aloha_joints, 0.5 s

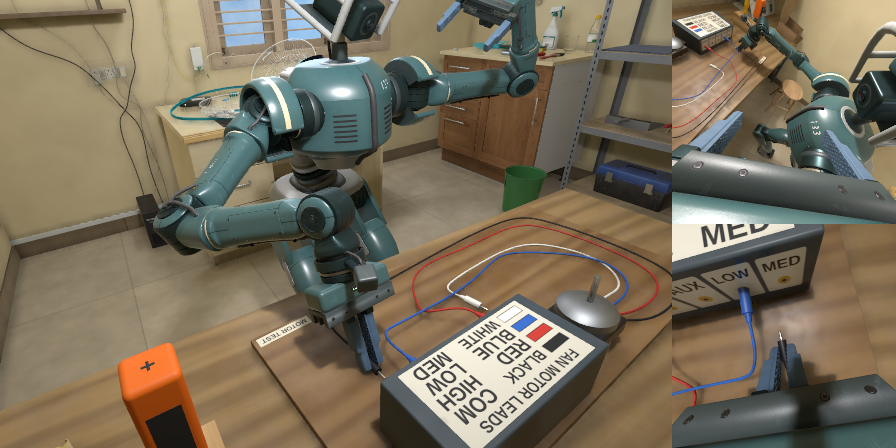R joints 53 54 -41 95 -122 86 28, 562 -351 28, 42 -1 -91, 0 -100 0, 10. L joints 87 65 -22 117 -33 90 13, 243 183 384, -1 -83 -56, -93 -20 31, 110. Torso joints 259. Base. Camera 867 -602 460, -72 49 -49, 58 81 -4
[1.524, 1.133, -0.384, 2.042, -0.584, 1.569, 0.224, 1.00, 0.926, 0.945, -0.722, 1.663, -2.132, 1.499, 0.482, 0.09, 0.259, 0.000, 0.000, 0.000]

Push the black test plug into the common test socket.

[1.524, 1.133, -0.384, 2.042, -0.584, 1.570, 0.224, 1.00, 1.073, 0.894, -0.715, 1.656, -2.100, 1.653, 0.499, 0.00, 0.259, 0.000, 0.000, 0.000]
